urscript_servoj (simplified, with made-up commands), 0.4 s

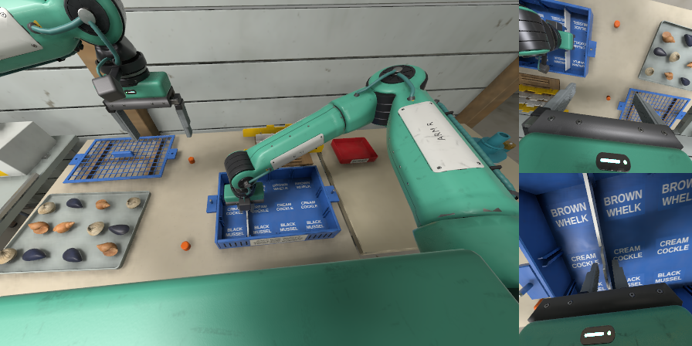R joints 95 14 -112 119 -96 70 105, 394 14 37, 0 0 -100, 0 -100 0, 26. L joints 116 47 -92 118 -67 97 -109, 465 189 314, 0 0 -100, 0 100 0, 110. Torso joints 587. Base. Camera 128 -6 572, 61 -6 -79, -9 -100 0
right: servoj([1.6625, 0.2385, -1.9482, 2.0724, -1.6723, 1.2191, 1.8350])
right: rq_move(196)
left: servoj([2.0206, 0.8250, -1.6044, 2.0508, -1.1611, 1.6902, -1.8951])
left: rq_move(0)
set_torso([0.587])
set_base([0.000, 0.000, 0.0000])

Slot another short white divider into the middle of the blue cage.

right: servoj([1.6779, 0.2408, -1.9454, 2.0774, -1.6586, 1.2181, 1.8337])
left: servoj([2.0234, 0.8245, -1.6027, 2.0491, -1.1578, 1.6931, -1.8954])
set_torso([0.585])
set_base([0.000, 0.000, -0.0006])
